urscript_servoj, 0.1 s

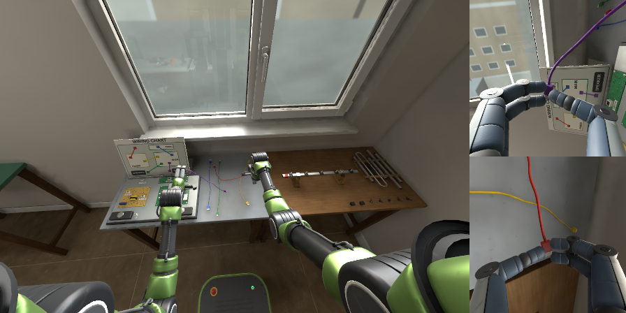R joints -5 27 64 0 -96 -2, 700 -157 837, 58 9 -81, 80 11 58, 6, tips 0 -12 128, 12 11 130, -12 11 130. L joints -1 -6 117 -9 -67 -4, 626 230 1016, 99 0 -12, -11 20 -97, 3, tips 0 10 128, 12 -10 131, -12 -9 131. Torso joints 664. Base. Camera 113 -6 1668, 67 -5 -74, -7 -100 0
servoj([-0.0944, 0.4745, 1.1233, 0.0048, -1.6694, -0.0416]) # right
rq_move(243) # right
set_thumb([0.000, -0.012, 0.128]) # right
set_index([0.012, 0.011, 0.130]) # right
set_middle([-0.012, 0.011, 0.130]) # right
servoj([-0.0203, -0.1120, 2.0354, -0.1624, -1.1612, -0.0769]) # left
rq_move(249) # left
set_thumb([0.000, 0.010, 0.128]) # left
set_index([0.012, -0.010, 0.131]) # left
set_middle([-0.012, -0.009, 0.131]) # left
set_torso([0.664])
set_base([0.000, 0.000, 0.0000])

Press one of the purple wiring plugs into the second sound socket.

rq_move(255) # right
set_thumb([0.000, -0.007, 0.126]) # right
set_index([0.012, 0.005, 0.126]) # right
set_middle([-0.012, 0.004, 0.125]) # right
servoj([-0.0030, -0.1185, 2.0433, -0.1853, -1.0552, -0.1073]) # left
rq_move(255) # left
set_thumb([0.000, 0.004, 0.125]) # left
set_index([0.012, -0.003, 0.127]) # left
set_middle([-0.012, -0.003, 0.127]) # left
set_base([0.000, 0.000, 0.0001])
